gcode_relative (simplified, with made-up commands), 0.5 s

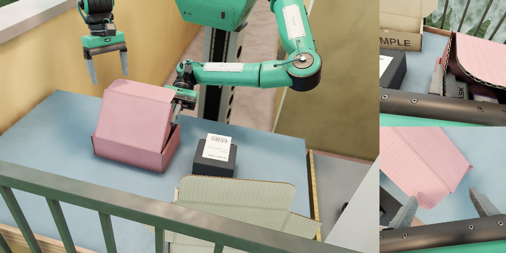R 658 -75 1020, 12 18 -98, 92 -38 4, 92. L 632 121 910, 93 21 -30, 23 -97 4, 2. Base. Camera 1261 472 1461, -71 -32 -62, -45 89 6

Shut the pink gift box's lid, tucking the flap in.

T1 G91 G1 X4.5 Y45.0 Z-7.3 A-6.8 B3.2 C17.7 S91.8
T2 G91 G1 X0.0 Y0.0 Z0.0 A0.0 B0.0 C0.0 S3.0
